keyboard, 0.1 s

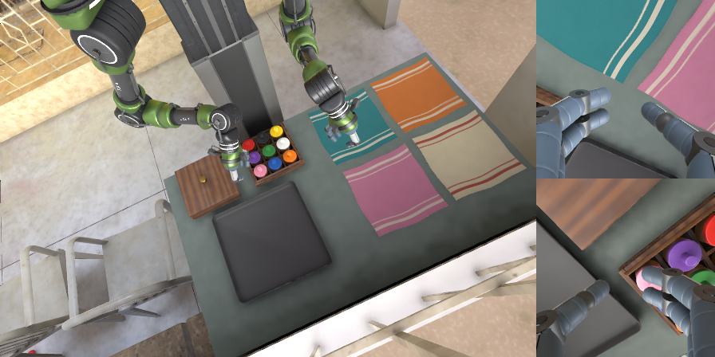R -291 954 445, 0 100 0, 20 0 98, 32, tips 0 -25 146, 12 24 147, -12 24 146. L 56 920 507, 0 100 0, 75 0 -67, 30, tips 0 24 145, 12 -23 147, -12 -23 147. Base. Camera 1081, -19 90 38, 98 20 0

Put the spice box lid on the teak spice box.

R> a11 s4 e3 z2 index 0 1 0
